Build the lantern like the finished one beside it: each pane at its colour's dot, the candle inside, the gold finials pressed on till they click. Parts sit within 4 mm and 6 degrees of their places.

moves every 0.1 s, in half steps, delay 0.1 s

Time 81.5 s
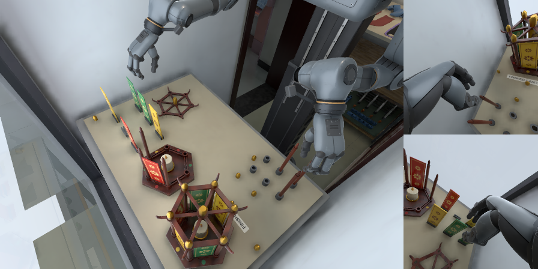C552 R458619415502600500420501440034t517522624i526572625m506572624r487541567e530586499 L576621327500600499495501600026t517475623i525432625m506432625r487460566e652596393

L502560500498500500500t500497500i500503500m500503500e516496501
L500564500i500502500m500501500e511496504
L500562502t501492499i500504499m500504499r500500499
L500552502t500496500i500504500m500504500r500500501
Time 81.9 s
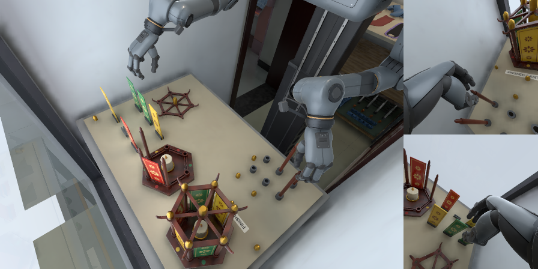C552 R458619415502600500420501440034t517522624i526572625m506572624r487541567e530586499 L576635327500600498495502600022t517472623i525434625m506434625r487460566e656595391

L500540500t500497499i500503499m500503499r500500499
L502522500t500501500i500501500m500501500r500500501
Lt500498500i500501500m500502500r500500499
L500500500t501492498i500504499m500504499r500500498
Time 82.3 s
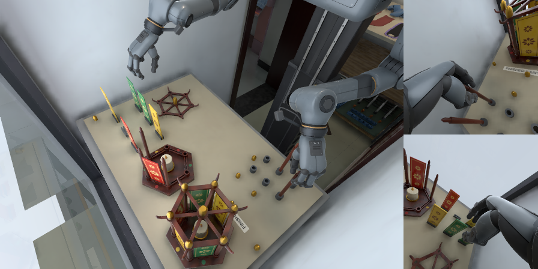C552 R458620415502600500420501440034t517522624i526572625m506572624r487541567e530586499 L576642327500600498495502600015t517469623i525437624m506437624r487460566e657595392

R500500500 Lt500498500i500503500m500503500r500500501
Lt500499501i500503501m500504501r500500501
Li500502501m500503501
Lt500498501i500504500m500505500
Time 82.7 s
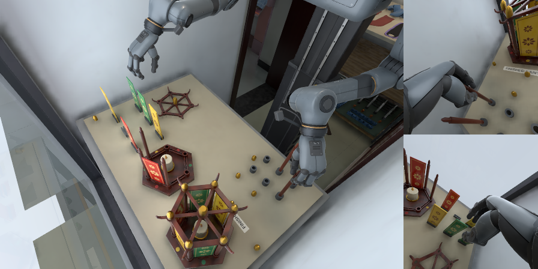C552 R458620415502600500420501440034t517522624i526572625m506572624r487541567e530586499 L576642327500600498495502600008t517466623i525441625m506442625r487460566e657595392

Lt500496500i499506500m500506500
Lt499500500
Lt500495499i500502499m500502499
Lt501488496i500503498m500503497r500500498
